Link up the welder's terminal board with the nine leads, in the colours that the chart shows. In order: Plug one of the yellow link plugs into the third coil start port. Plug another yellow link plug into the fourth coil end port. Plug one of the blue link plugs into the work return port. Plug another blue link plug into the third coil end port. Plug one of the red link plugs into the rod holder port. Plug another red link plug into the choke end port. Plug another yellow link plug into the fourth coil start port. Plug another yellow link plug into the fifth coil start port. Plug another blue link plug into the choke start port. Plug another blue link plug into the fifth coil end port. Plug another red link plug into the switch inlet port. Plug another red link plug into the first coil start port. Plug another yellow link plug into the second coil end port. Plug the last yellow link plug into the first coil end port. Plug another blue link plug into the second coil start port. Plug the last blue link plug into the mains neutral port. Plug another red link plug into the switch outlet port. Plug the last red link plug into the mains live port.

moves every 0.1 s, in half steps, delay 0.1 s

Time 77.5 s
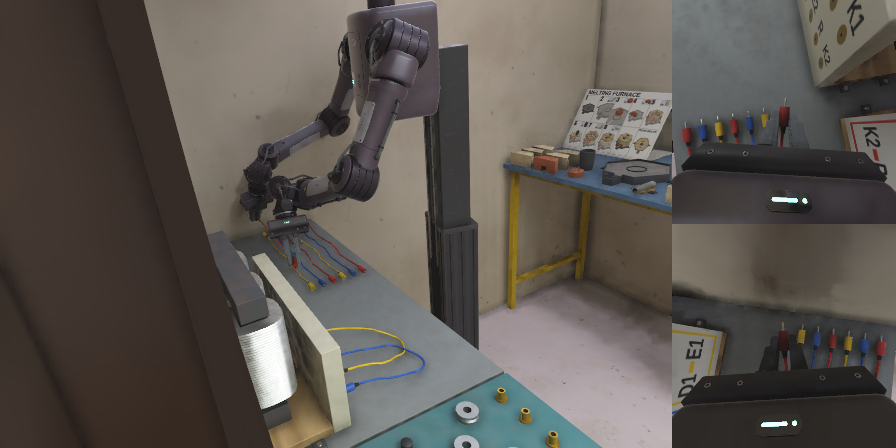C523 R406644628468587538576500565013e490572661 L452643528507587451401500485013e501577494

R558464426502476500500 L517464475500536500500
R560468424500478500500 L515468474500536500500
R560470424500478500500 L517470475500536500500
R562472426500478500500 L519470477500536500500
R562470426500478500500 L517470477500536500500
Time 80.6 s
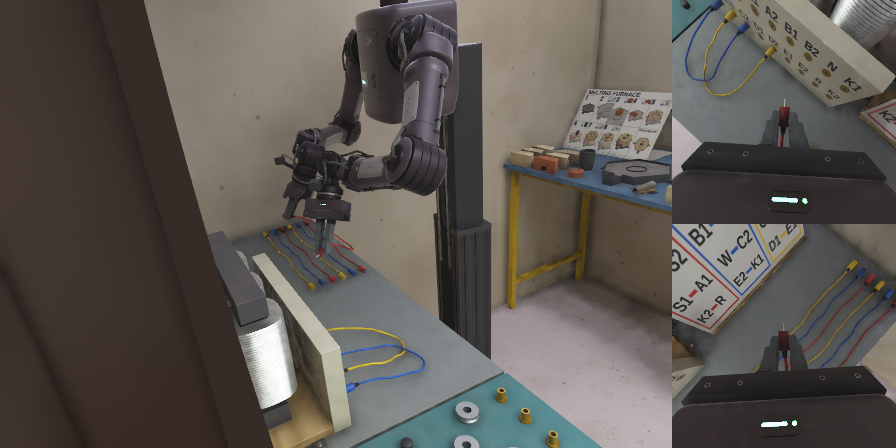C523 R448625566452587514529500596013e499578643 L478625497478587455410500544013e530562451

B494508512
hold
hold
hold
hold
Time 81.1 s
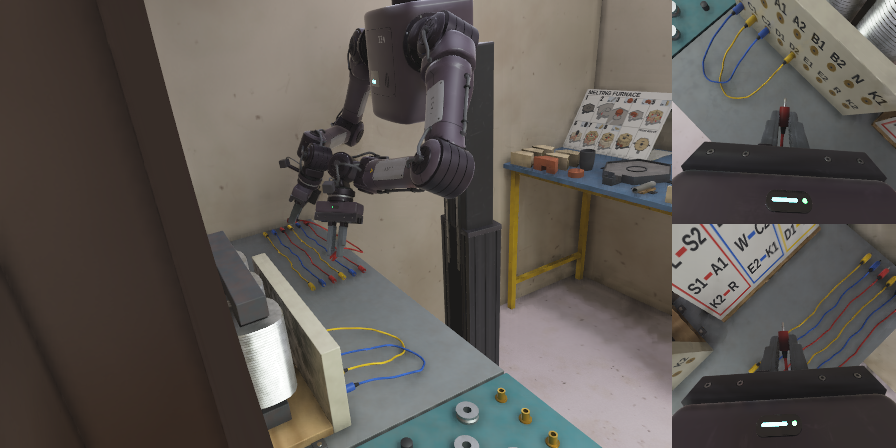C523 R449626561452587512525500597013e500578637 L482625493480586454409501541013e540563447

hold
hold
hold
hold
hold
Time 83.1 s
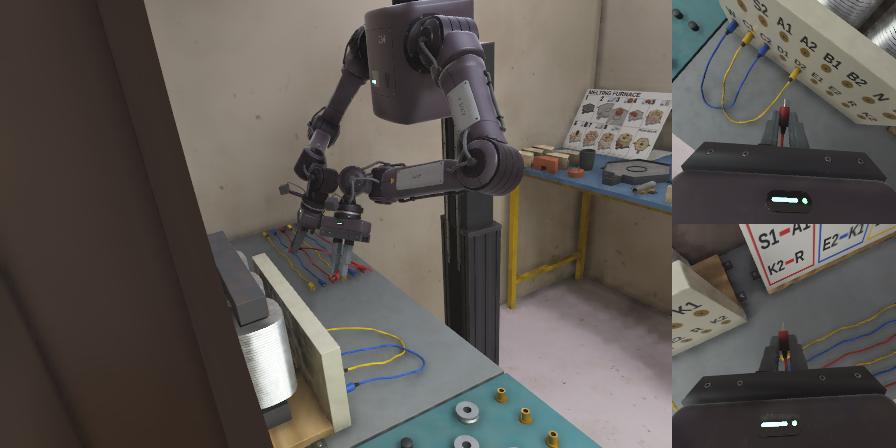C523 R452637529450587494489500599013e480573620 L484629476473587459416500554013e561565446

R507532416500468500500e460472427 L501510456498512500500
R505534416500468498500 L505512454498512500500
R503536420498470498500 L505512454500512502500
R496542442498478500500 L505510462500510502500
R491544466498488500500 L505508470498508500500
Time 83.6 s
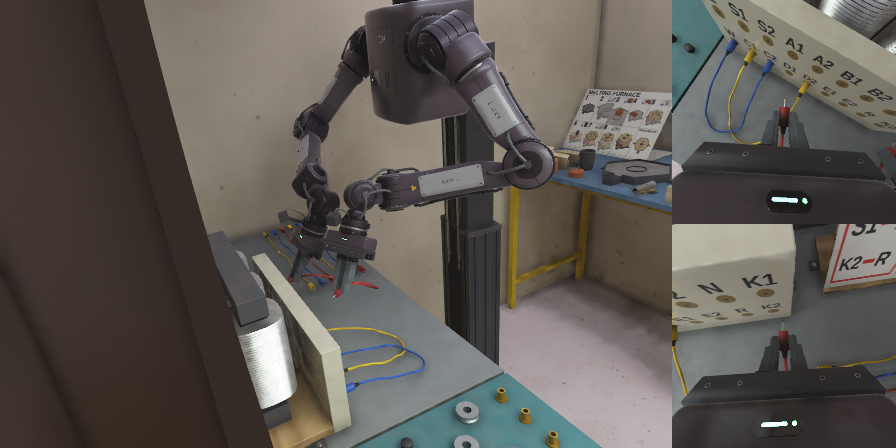C523 R452647506454587481461500592013e471566600 L485633463468587462423500563013e586572465

R489536484 L501504482500506500500
R492524496 L502502490500504500500
R498514502 L502500496
hold
R502500502
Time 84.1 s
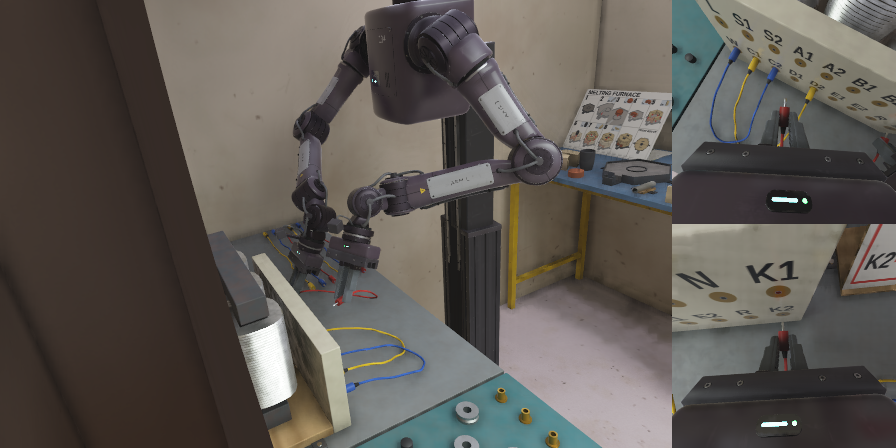C523 R450655503455587478458500591013e472566594 L485634458467586462426500567013e592573473

hold
hold
R502498502
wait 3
R496498500500498500500
R488498500502498500500
R486498500
R488498498
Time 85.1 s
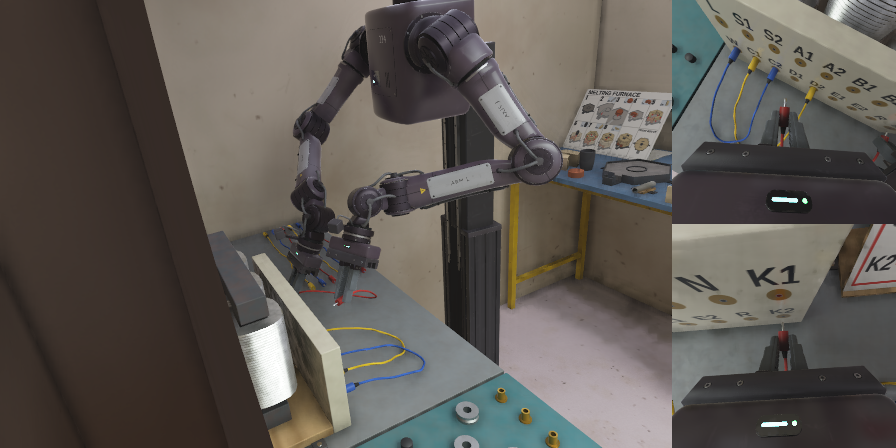C523 R449655502455587479457500590013e472566593 L485634458467586462425500567013e592573473

R488498496
R486498494
R478496491e495490482
R470494487
R472494489
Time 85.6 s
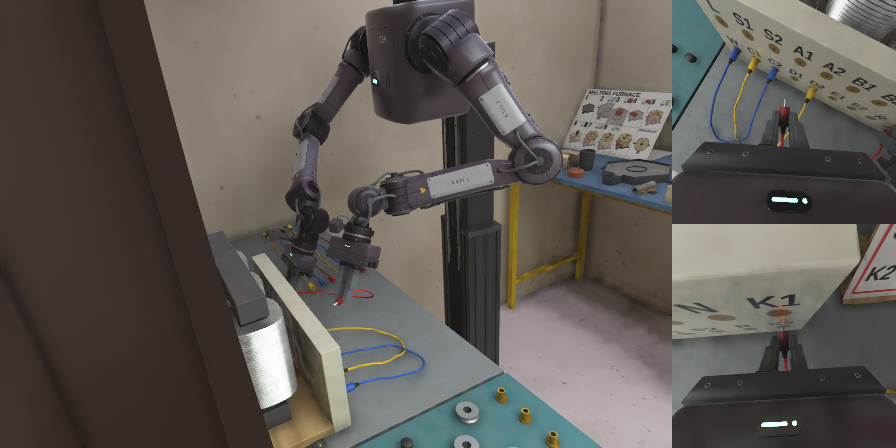C523 R445655501455587479457499590013e472565590 L485634459467586462426500567013e592573473

R474494489
hold
R480494493
R492496498
R504500504
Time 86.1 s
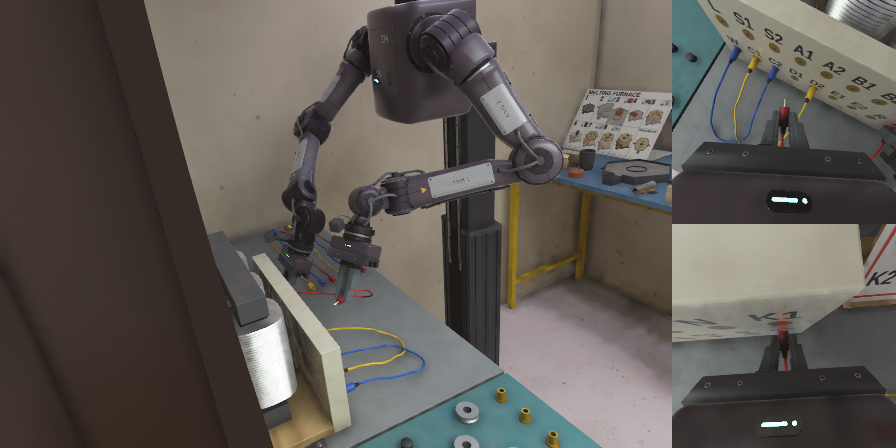C523 R444655501457588480457499590013e472564589 L486634459467586462426500567013e591573474

R506500504
hold
R506498504
hold
hold
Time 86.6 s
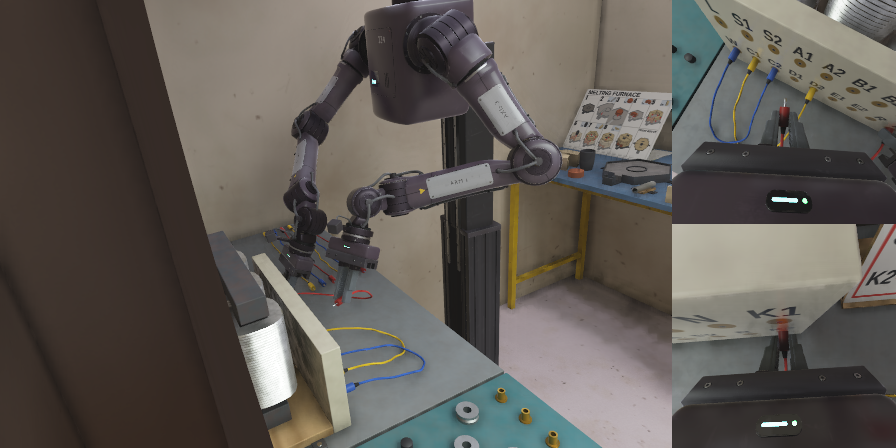C523 R444655501455587479457500590013e471565590 L485634458467587462425500567013e592573473

hold
hold
R506498504500500498510
R506498504500500498509
hold
R504498504
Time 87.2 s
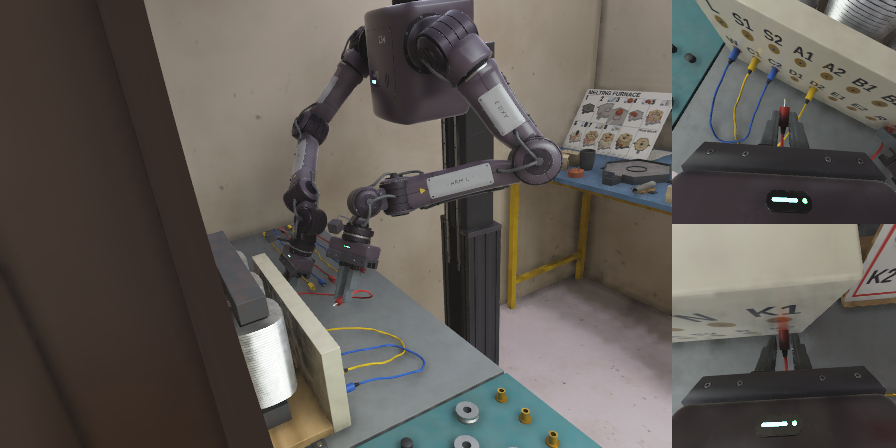C523 R445655501455587479457500590023e471565591 L485634458467586462425500567013e592573473

R502496504 L498500504500502500500
R510482508 L489504516500506500500
R518464515 L479508533500510500500
R521450537500502502500 L466514549500514500500
R520444559500504502500e484496565 L456518563500518500500
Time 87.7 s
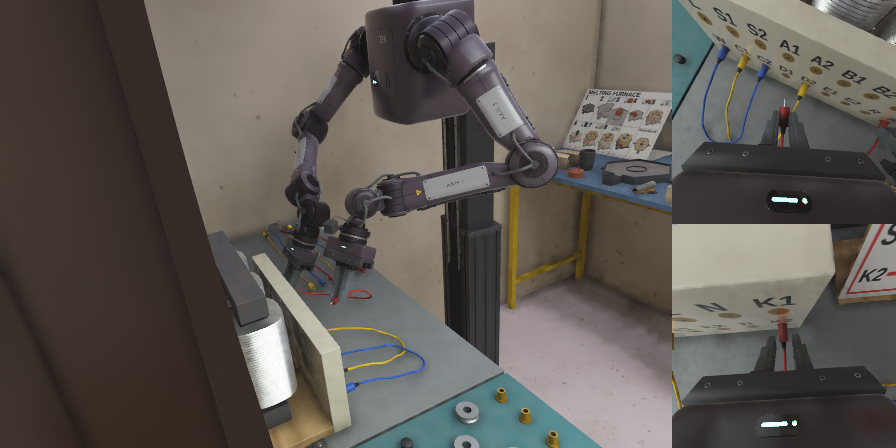C523 R447649503455587479457500590022e471565594 L482636463465587464429500571013e590574473

R505454580500506500500e486492576 L450518572500522500500
R487470594500508500500e491490584 L448520574500522500500
R481480601500508500500e495486588 L448522576502522500500
R481480601500508500500e499482588 L450522574502522502500
R481478599500510500500e503478584 L450522570500522502500
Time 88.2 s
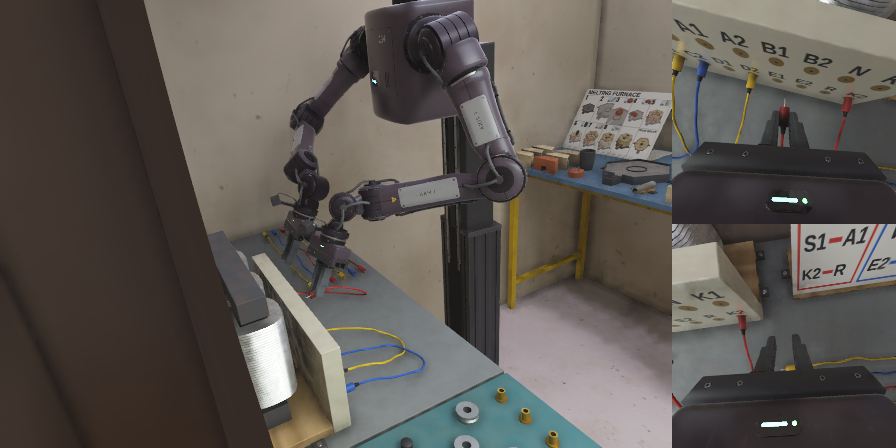C523 R446640527454587481463500593022e468562616 L467642482459587472445500584013e575579472

R481480597500510500500e505472580 L452528564500522500500
R483484585500508500500e506472570 L461536543500516500500
R486486568502506500500e506476556 L473542521
R492488548502504500500 L482534505502502500500
R497492528 L492522498
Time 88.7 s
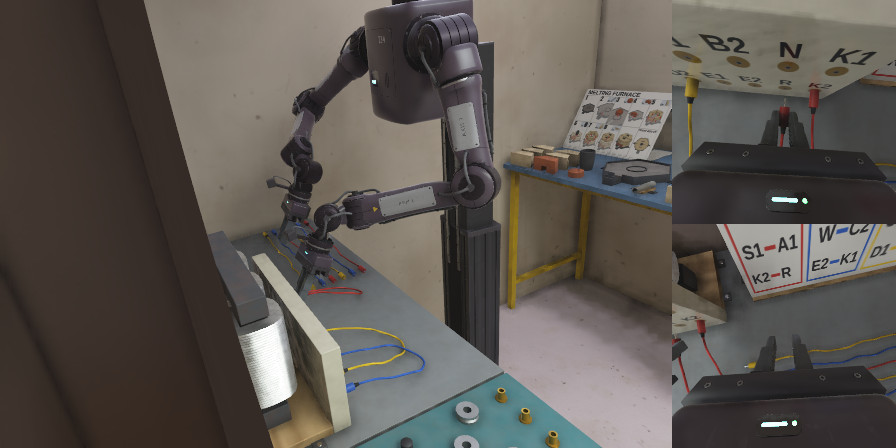C523 R441635550453587485470500595022e469555638 L456652494455587478457501590013e564584478

R500498514500502500500 L500512496
R500498506 L502504496
R502498502
hold
hold
hold
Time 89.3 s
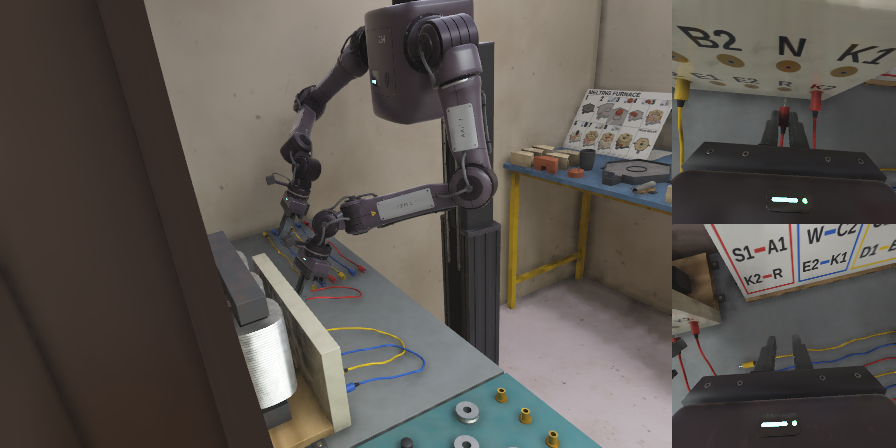C523 R440634553453587485471500596022e470553641 L455655493455587479457500590013e563585480

hold
hold
R504498498
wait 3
L496500494
L492502488500502502500
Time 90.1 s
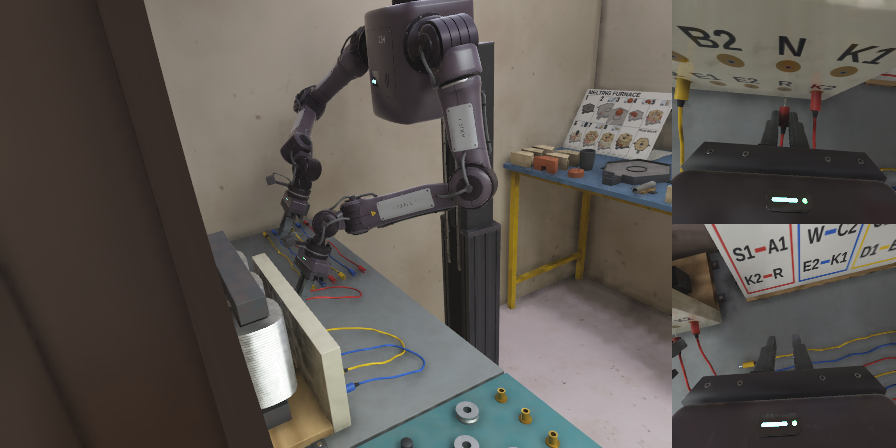C523 R441634552453587485471500596022e470554641 L455655493455587479457500590013e563585480

L490500488
L490500492
L488498494
L484498493
L476496487
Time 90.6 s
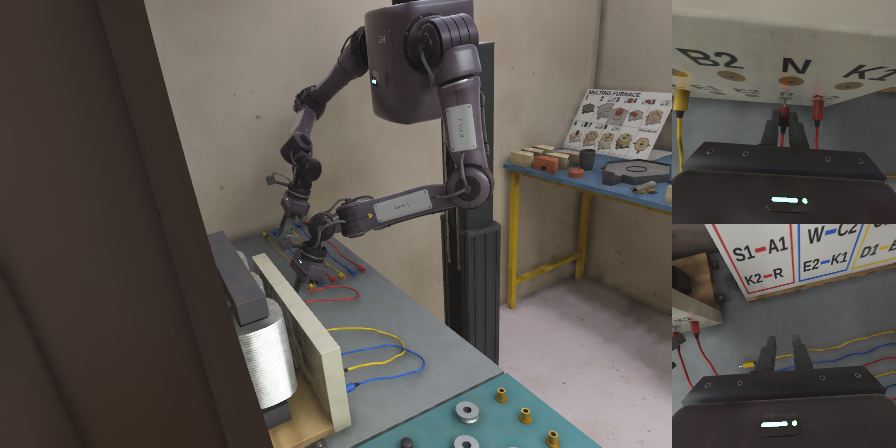C523 R441634552453587485471500596022e470554641 L452655491455587479458500591013e561585480

L463494481
L470494485
L472492485
hold
L480492489
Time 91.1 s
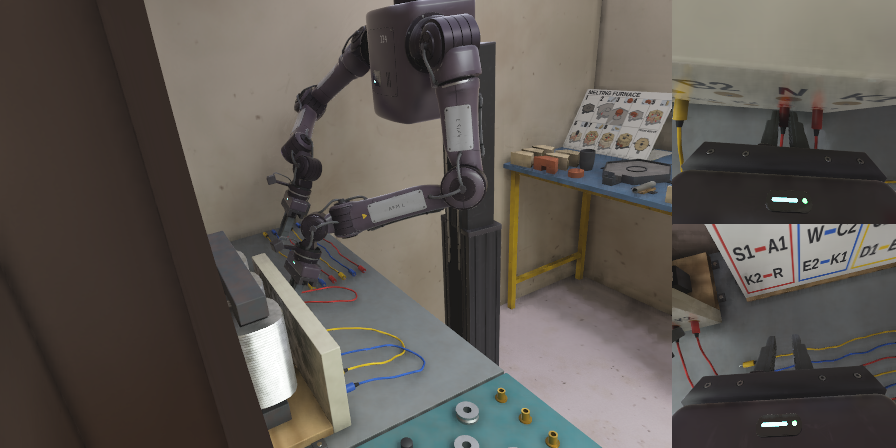C523 R441634553453587485471500596022e470554641 L449655490457588480458500591013e558585482

L492496494
L504498500
R500500498 L506500500
hold
R506498502500500502500 L506498500
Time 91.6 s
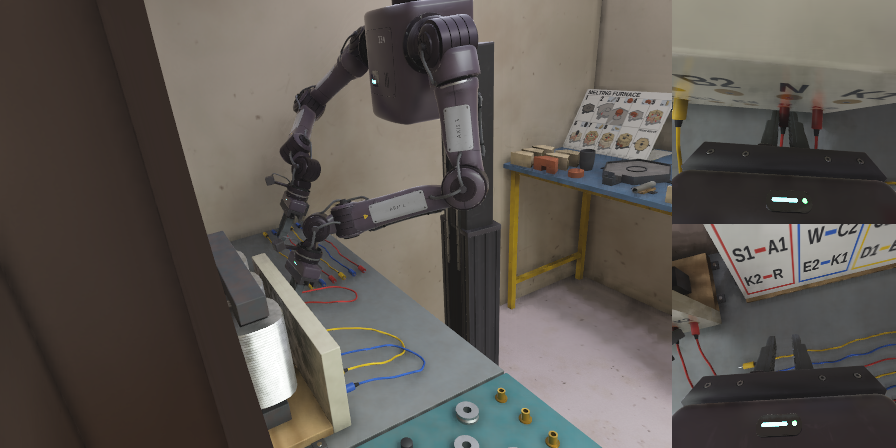C523 R440634552453587486471500596022e470554641 L449655490455587479458500591013e559585481

hold
hold
L492498494
L480496489
L474496485
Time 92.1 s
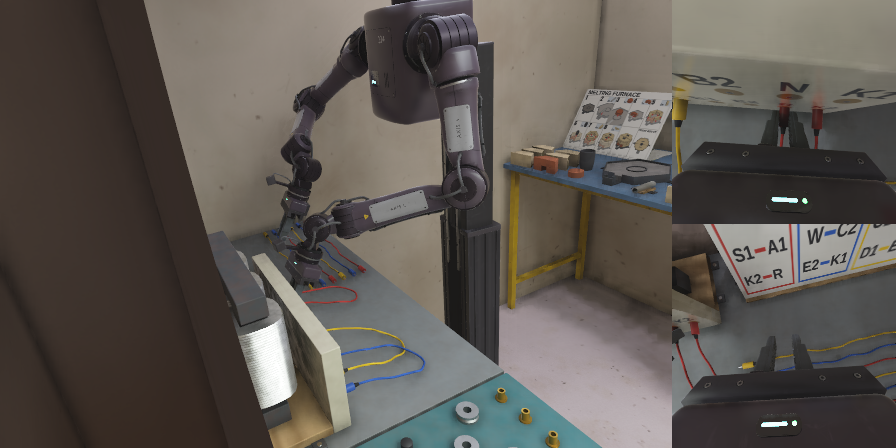C523 R441634553452587485471500596022e470553641 L449655490455587479458500591013e559585481

L471496483498498504500
hold
hold
hold
L476496485
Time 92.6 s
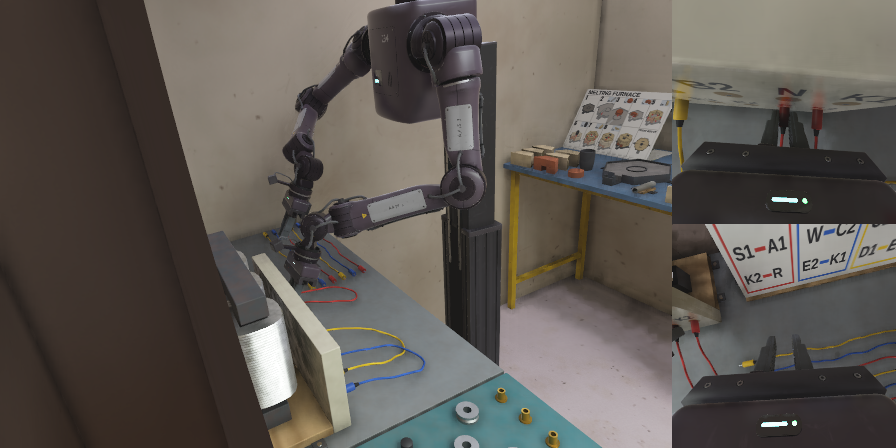C523 R441634553452586485471500596022e470554641 L449655490457588479458501591013e557585482

L490498490
L502500498
L506500500
hold
hold
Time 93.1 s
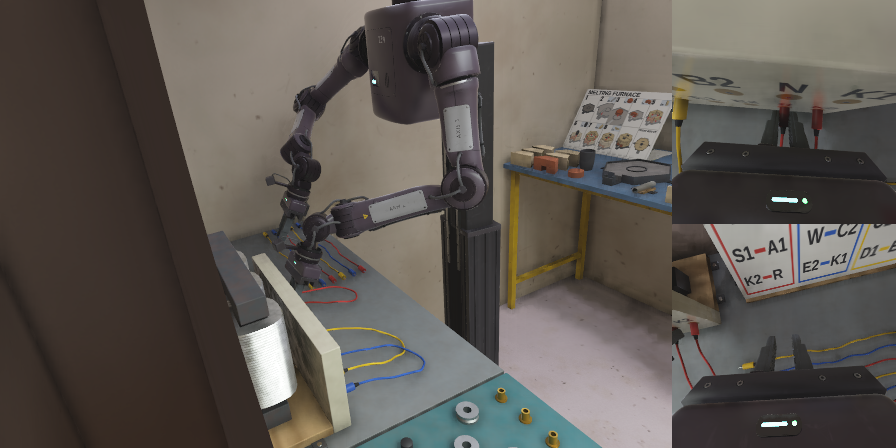C523 R440635552452587486471500596022e469554641 L449655490455587479458500591013e559585481

L504498500500500500510
hold
hold
hold
hold
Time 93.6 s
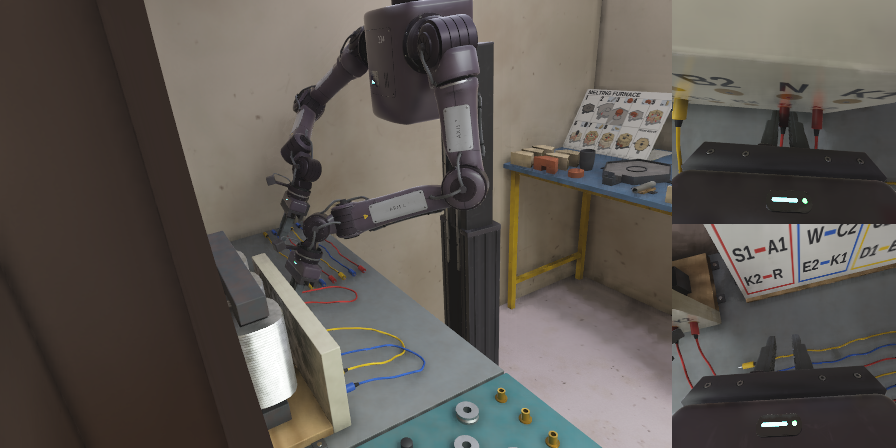C523 R440634553452587486471500596022e470554641 L449655490455587479458500591013e559585481

hold
hold
hold
hold
hold
hold
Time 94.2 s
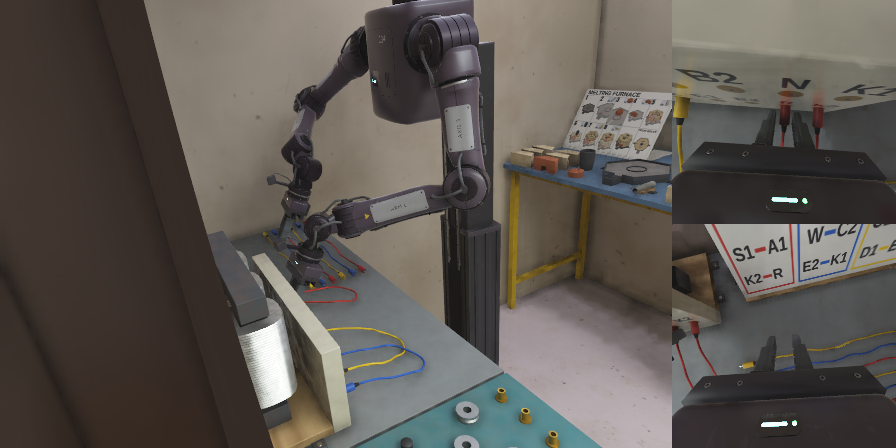C523 R441634553452587486471500596022e470554641 L450655490455587479458500591023e560585481

hold
L500498500
hold
hold
L502500500
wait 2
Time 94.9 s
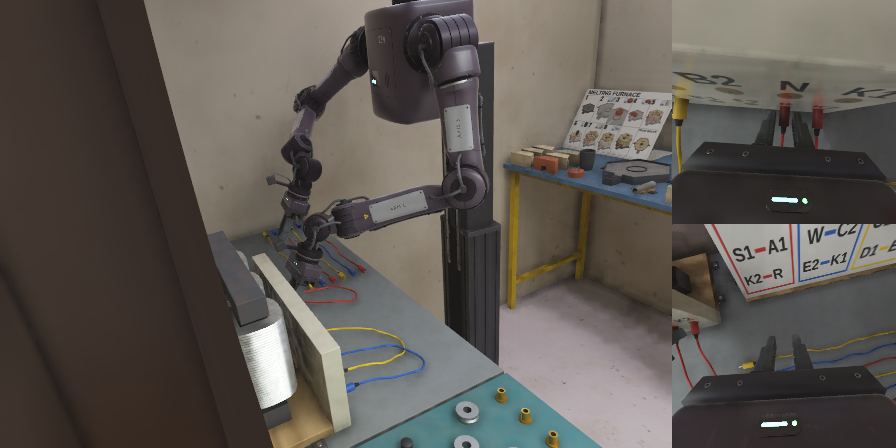C523 R440634552452587486471500596022e470554641 L449655490455587479458500591023e559585481

hold
R502498500 L504496500
R502498500500506500500 L510486504
R500498502500514500500 L518474505
R500498504500522500500 L528464509500496500500
R500498506500530500500 L536458513500494500500
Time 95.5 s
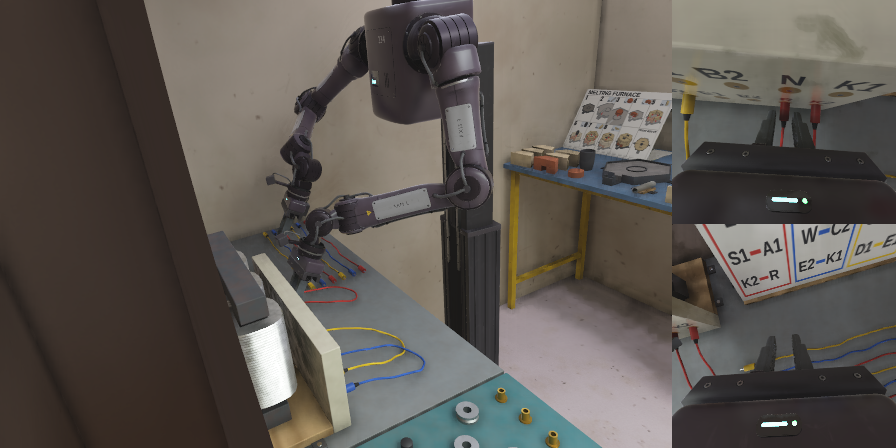C523 R440634553451587489478500598022e470555640 L452651491455587479457500590023e561585480

R500498506500532500500 L544464515500488500500
R500496506500532500500e527544467 L548474514500482500500
R500496506502534500500 L546486513500478500500
R500498504502534502500 L544494509500476500500
R500500506500532502500 L544496509500476500500
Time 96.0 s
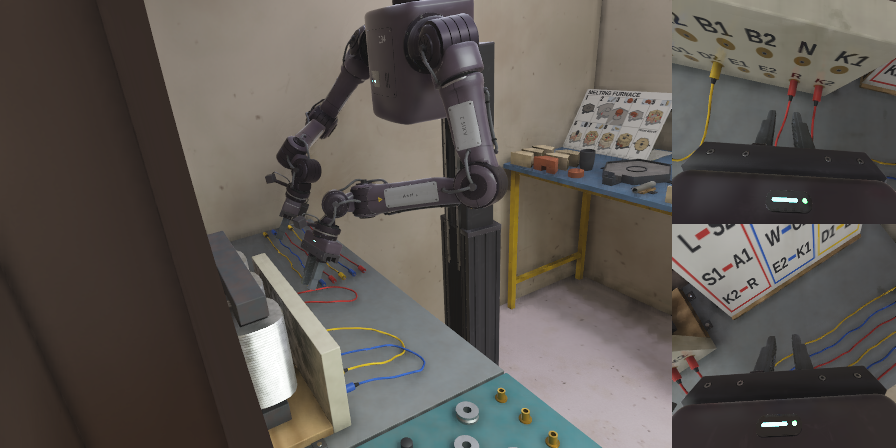C523 R440634554451587505509500600022e478567633 L464644495458587472444499583023e565582474

R500498506500532500500 L544498511498478500500
R502496506500528500500 L540498509498480500500
R502498506500524500500 L534498505500482500500
R500498504502516502500 L522498505500488500500
R502498502502510502500 L514498504500494498500
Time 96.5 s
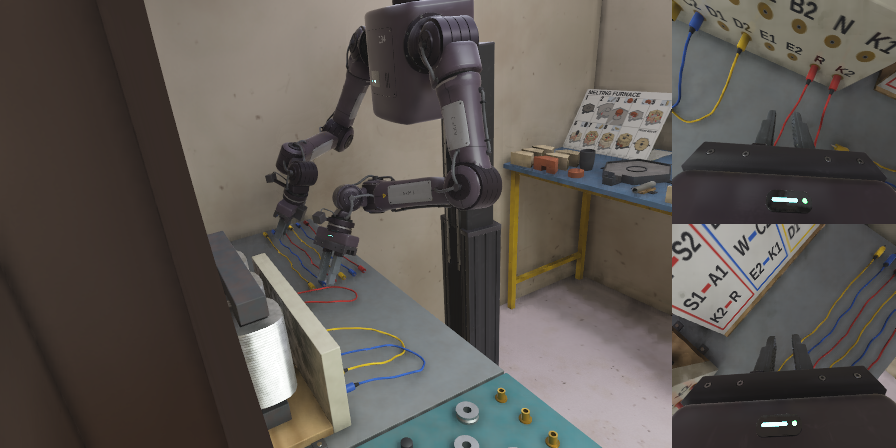C523 R439634556454587518535500594022e490578625 L474644497464587465429499571023e560581469

hold
L502500502500498500500
hold
L502498502
hold
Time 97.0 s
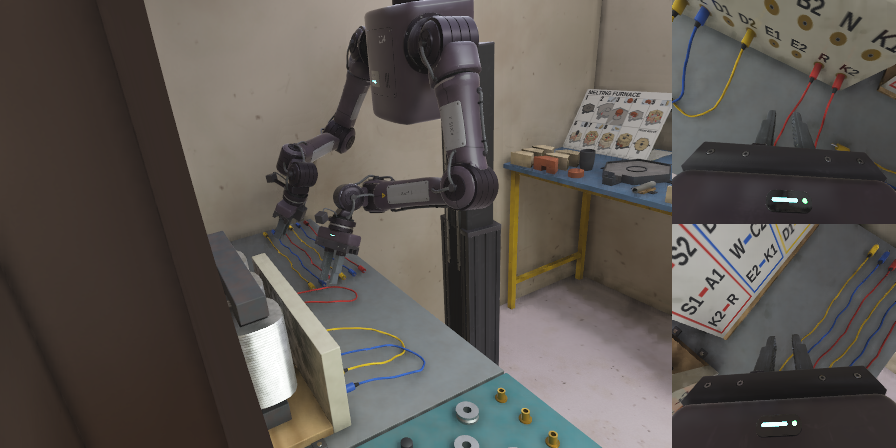C523 R439633556454586520538500592022e491579623 L475644497465587464428500569023e558581469

B500499499
B502492489
B505480472
B507469457
B508465452
B507469458
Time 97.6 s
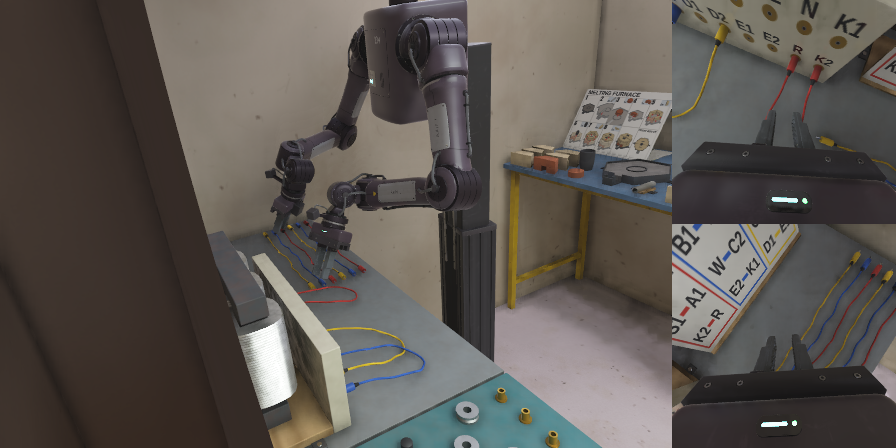C523 R436633570455586524545499589022e492579635 L467644509462587468433499574023e546581476

B505480474
R512494488500500500500
hold
hold
hold
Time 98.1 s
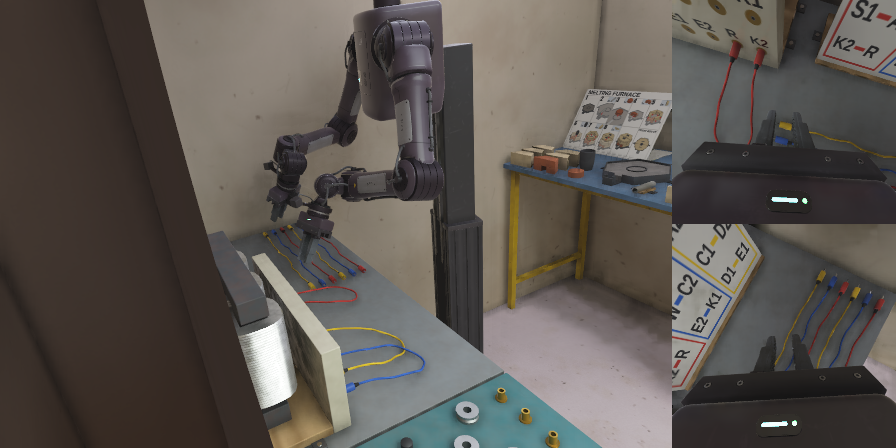C523 R433633591458587526552500585022e495579648 L458643527460587470440500580023e536581485

hold
hold
hold
hold
hold
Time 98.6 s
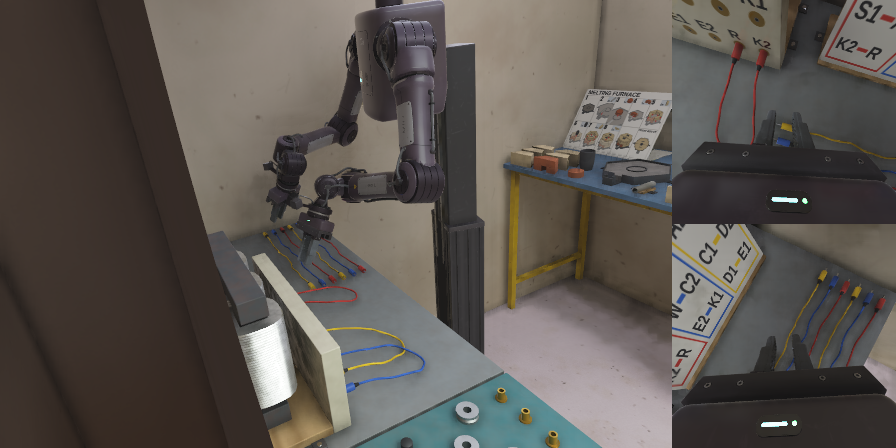C523 R432634591458587526553500585022e495579648 L458644527460587470440500580023e535581485

hold
R498502506500504500500 L500506504500492500500
R493508518500510500500 L498512510500484500500
R489512526500514500500 L498520514500474500500e457506529
R489516530500518500500 L498524514500468500500e441504530
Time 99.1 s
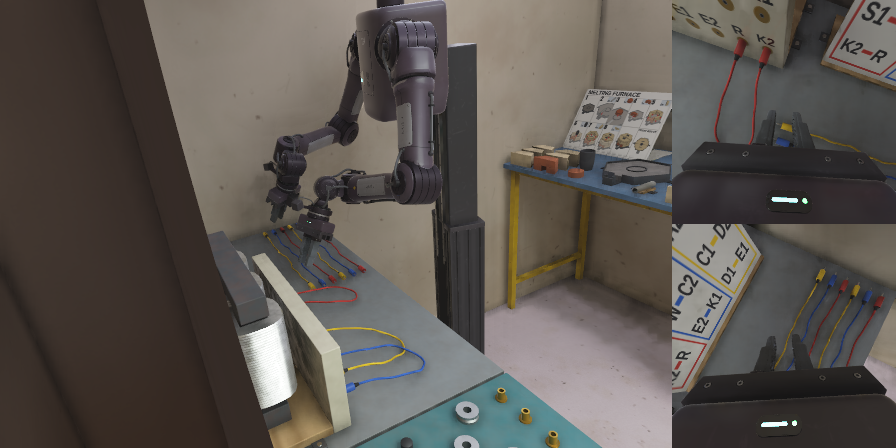C523 R432634591459587528555500583022e495579648 L458645526462587468435499576023e532582488

R487516532500520500500 L496522512500466500500e437498530
R487518534500520500500 L500520510500464500500e443494528
R487518534500520502500 L500518510500462500500e453494528
R487518536500520502500 L502516510500462498500e465496527
R485518538500520500500 L504512510500464498500e477500525
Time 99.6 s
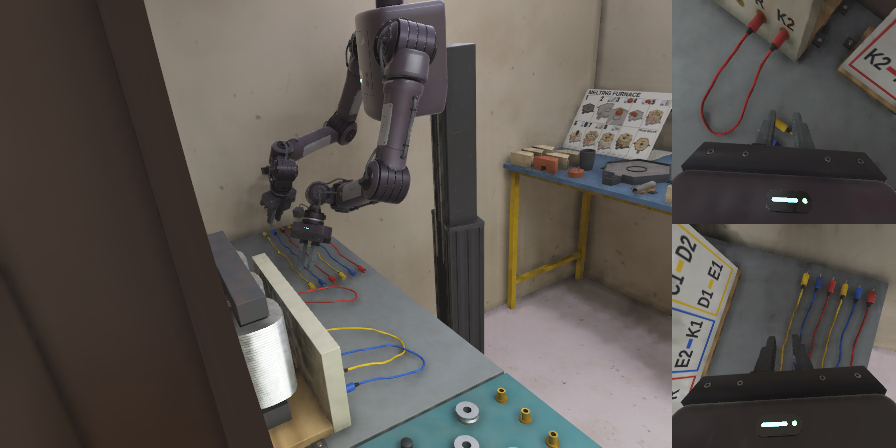C523 R427639601465587535570500571022e494578650 L457652530475586457413499550023e517581495

R483520539500520500500 L504512508502464500500e487502524
R483520539500520500500 L504510506502464500500e493504526
R483520541500520500500 L504510506500464500500e495504528
R483524543500520502500 L504508506500464500500
R481526545500520502500 L504506506500464500500
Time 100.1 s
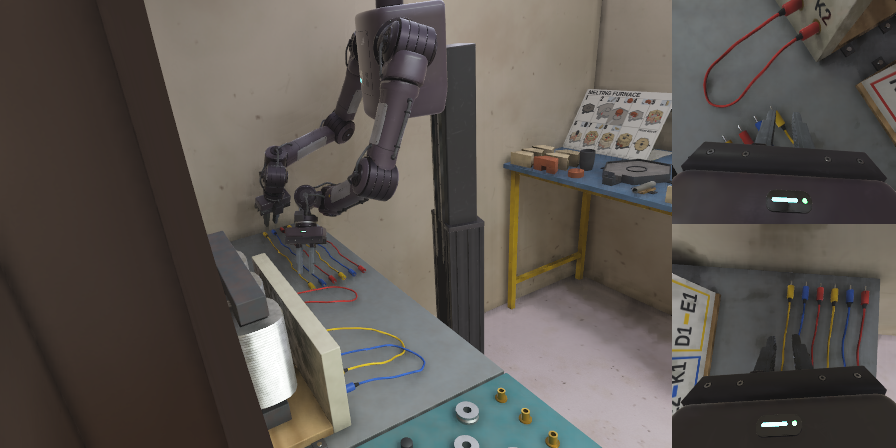C523 R422646612472587541583499556022e492577651 L457656532492587451401500517023e512581502

R479524547500520500500 L504506506500464500500
R479524547500520500500 L504506506500464500500e497502530
R479526545500518500500 L506504504502464500500
R479524545500516502500 L506504502502464502500
R483520539500512502500 L504504504500468502500
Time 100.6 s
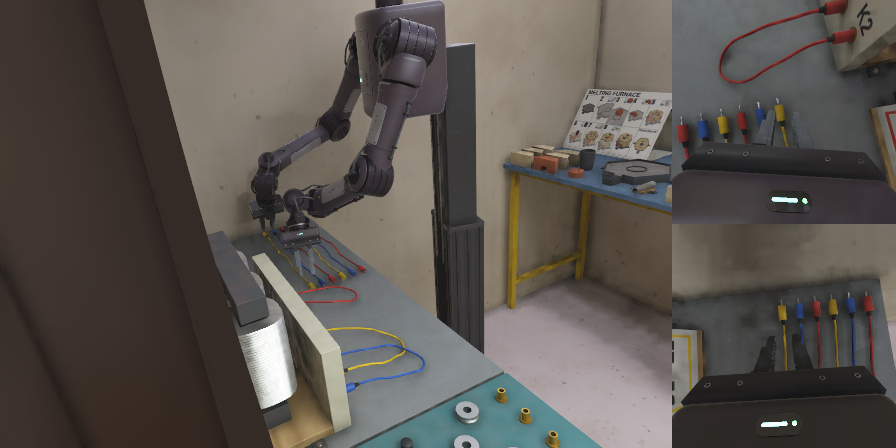C523 R416654625481587546592499539022e488574652 L458658534510587451402500481023e510582510

R485516532500510500500 L504502504500474500500
R491512524500508500500 L504500502500480500500
R495508516 L502500502500486500500
R498502508500502500500 L502500500500492500500
R500498502
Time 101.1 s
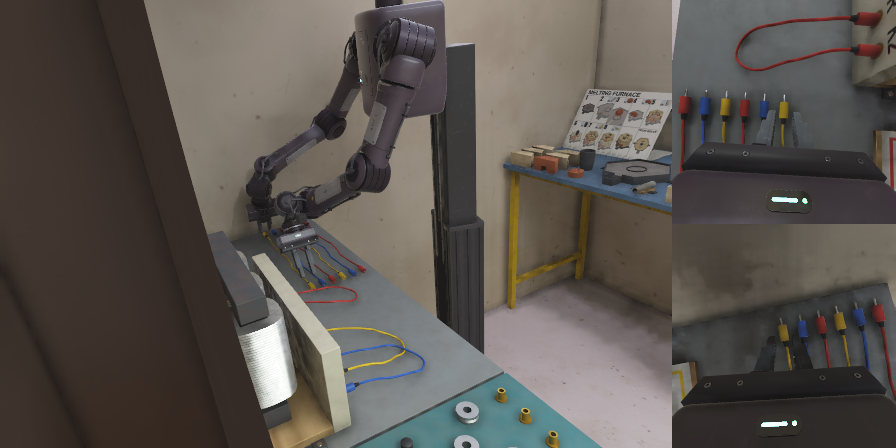C523 R412659634485587548595500531022e485573652 L459659535521587455409500459023e509582516

R502498500
hold
hold
L502498498
hold
hold
R502496500
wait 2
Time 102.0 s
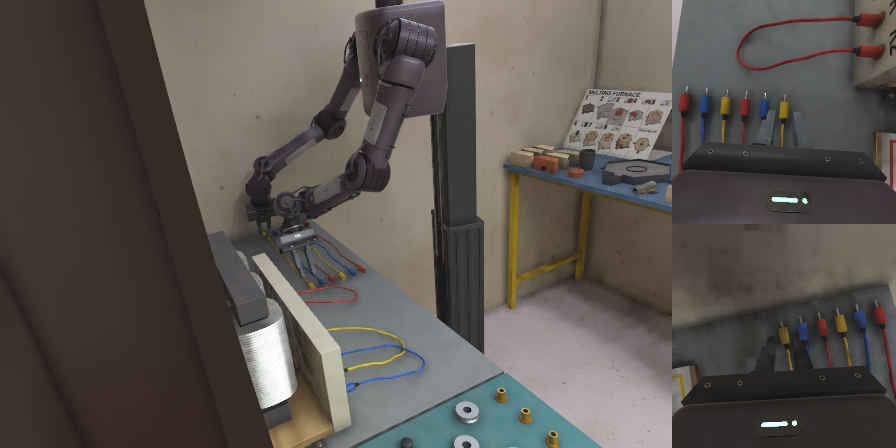C523 R411658634485587548595500530022e485573652 L459659535521587455409500458023e509581517

hold
R502504502500496502500 L504506494
R502510504500490502500 L504512490
R500512506500488500500 L506518490
R500514506500486500500 L506522490500498502500
R500520506500486500500 L506522490
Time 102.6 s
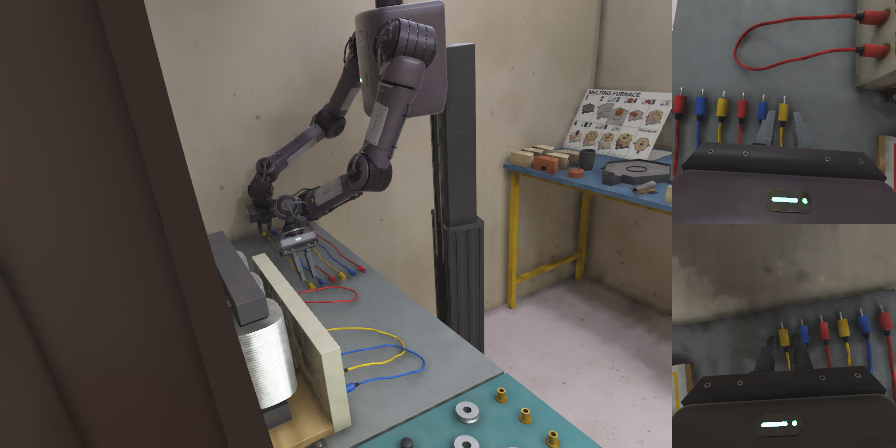C523 R411661635482587547593500536022e485572654 L459662534521587455409500458023e510582518

R500524506500490500500 L504520492
R500520504500494500500 L504516494
R500514500 L504510496
R502508500 L502504498
hold
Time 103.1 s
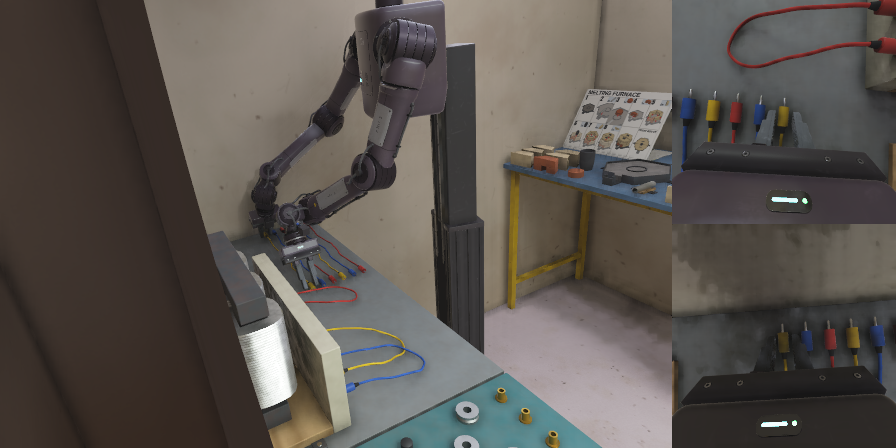C523 R410667637478586545590500543022e483570654 L460667532521587455410500457023e513583522

R502502498
hold
hold
R504502500500500500478 L502502498500500500477
hold
hold
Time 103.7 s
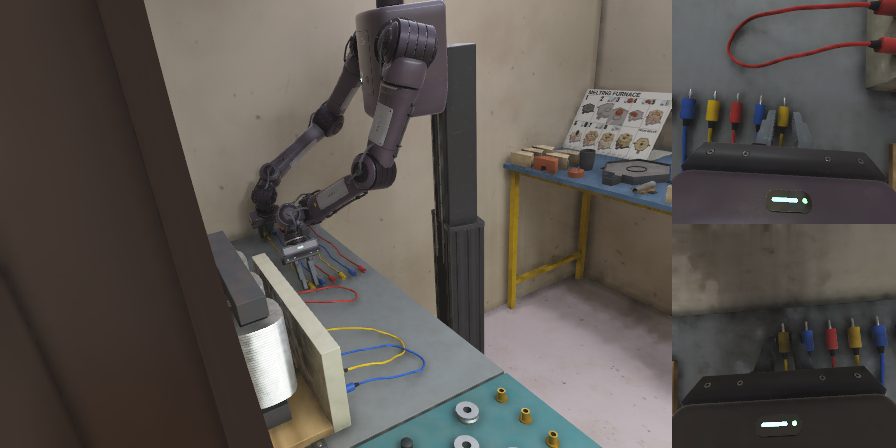C523 R410667637478586545590500543022e483570654 L460667532521587455410500457023e513583522

hold
hold
R502502500
R500498498 L498498496500502500500
R494482494500494500500 L490480492500506500500
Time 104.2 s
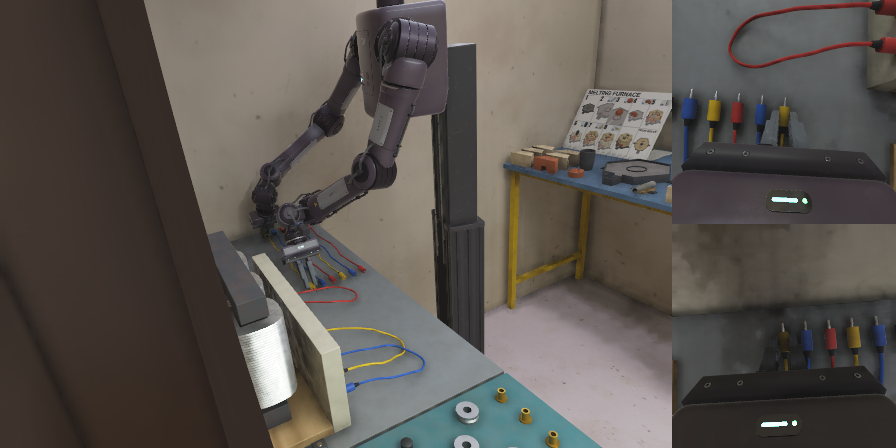C523 R411667637478586545590500544013e483570654 L460667532522587455410500457013e513583522

R488460488500488500500 L482456491500512502500
R482434485500482500500 L474430491500520502500
R477418479500478500500 L470412487500526500500e463478417
R487412466500476500500 L473410481500530498500
R503416456500476500500 L483420477500534498500
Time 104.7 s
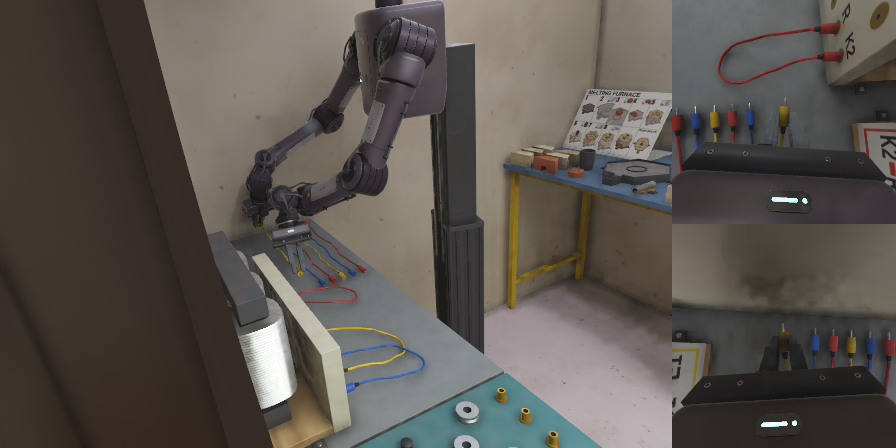C523 R405652633471587541582500557013e484568659 L452650530512587452403499474013e507580508

R528434445500478500500 L497438474500536498500e500480428
R550452438502482500500 L509456474500536500500
R566464434502484500500 L517468473500538500500
R572472432500486500500 L517472471500538500500
R572476434500488500500 L517474471500536500500
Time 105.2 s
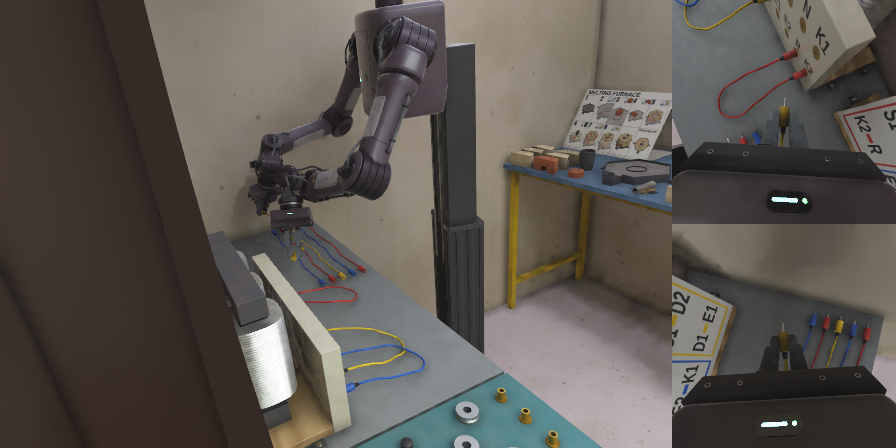C523 R417637617464586535569500572013e491573659 L453637523495587451400500510013e507574487

R570476434500488500500e535532465 L519476473500536500500
R570476434500488500500e537530461 L519476475498536500500
R570474434502488500500 L519474475498536500500
R572476434502488500500 L519474475500538500500
R572476436500488500500 L519476475500536500500
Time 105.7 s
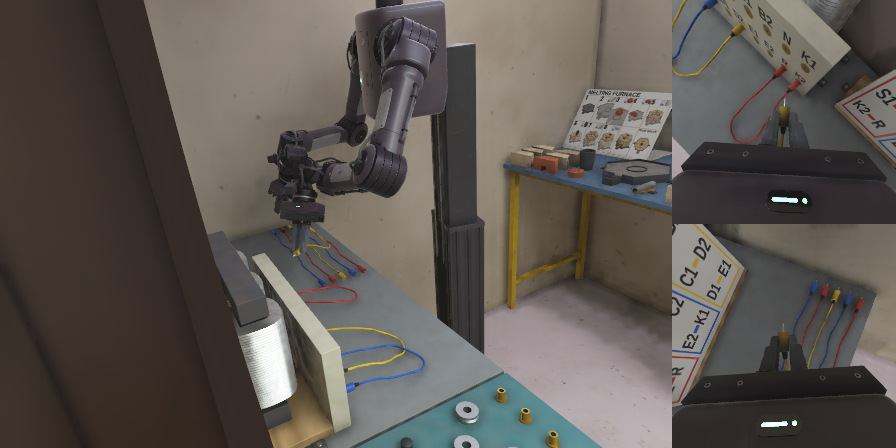C523 R436630598460586530560500580013e503581651 L458630516478587455410500544013e514568472

R562478444500490500500 L517478479500530502500
R551482454500490500500 L514482486500526500500
R535488469e515508478 L510486490500518500500
R521494481500496500500 L506492494498512500500
R510498494
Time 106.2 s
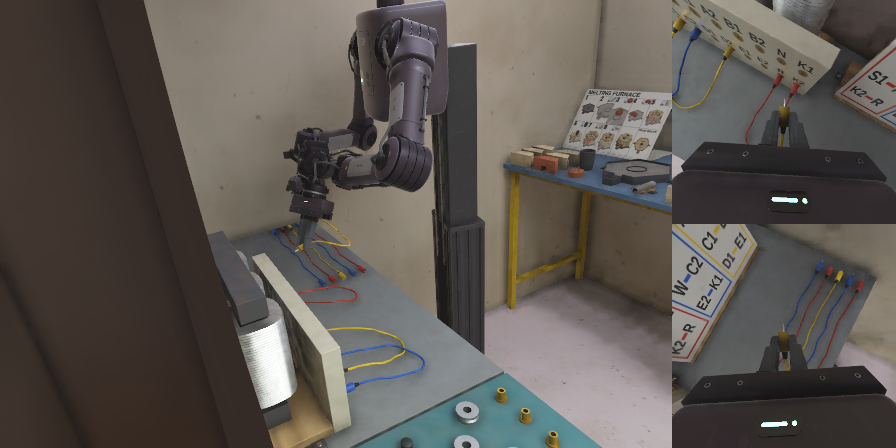C523 R450625585457586527553500585013e510585644 L461625511467587462424499565013e524563462

R504498500 L502498502
hold
hold
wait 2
R502500502 L502498504
R500500504 L502498506
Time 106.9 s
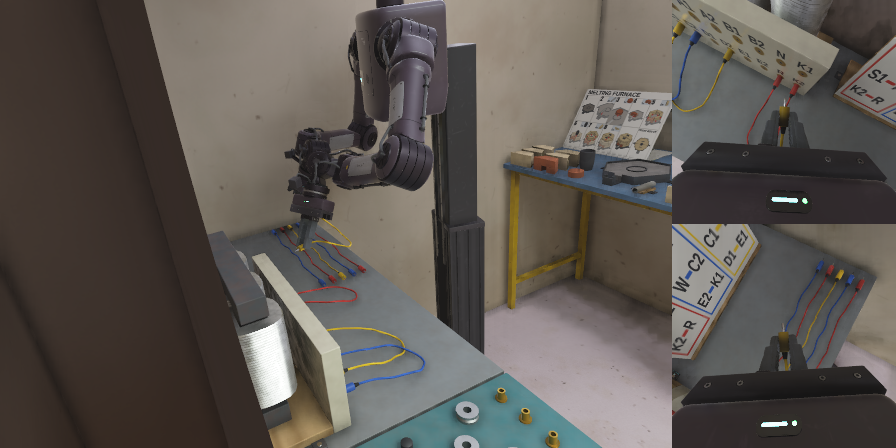C523 R451625585457586527553500585013e511585644 L461625510467586462425500566013e525562461

R500500504
hold
hold
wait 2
B500501501
B498507510
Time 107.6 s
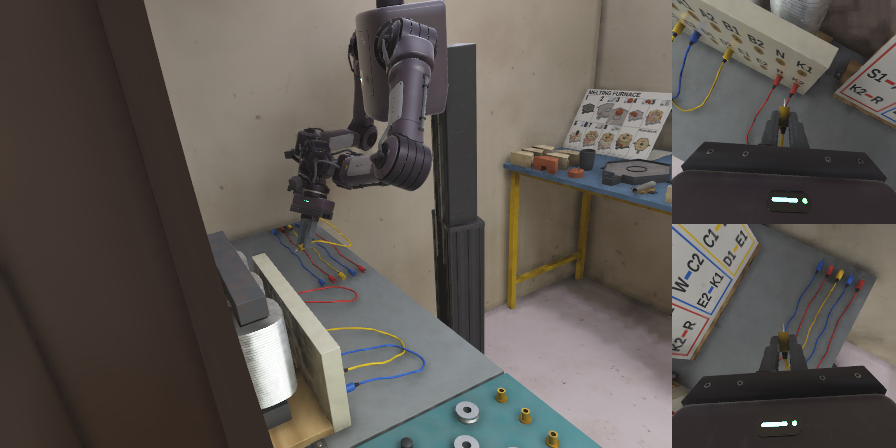C523 R451625585457586527553500585013e511585644 L461625511467586462425500566013e524562462

B495520526
R506498494500500500500 L506500496502500502500 B492533542
R508496486 B490543554
R508496486 B488547561
B488546560
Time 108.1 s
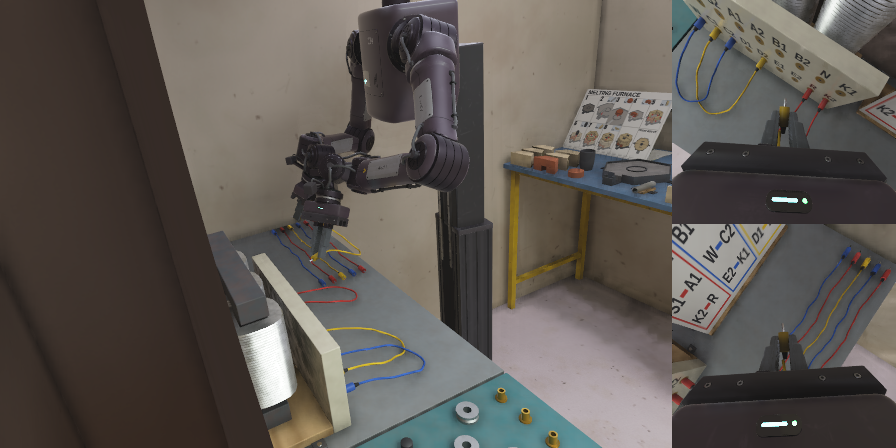C523 R455625562454587521542500591013e508585626 L474625490471586459418500557013e544562447

B490540551
L496494514 B493529538
B496515521
hold
hold
